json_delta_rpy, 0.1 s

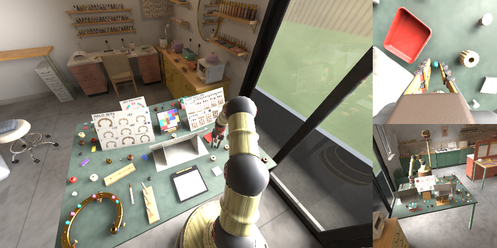R 550 -328 22, 0 0 -100, -72 -70 0, 27. Base. Camera 52 154 950, 64 -28 -72, -41 -91 0

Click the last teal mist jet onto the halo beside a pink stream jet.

{"arm": {"position": {"x": 0.1, "y": 0.4, "z": 0.1}, "grip": 0.00}}
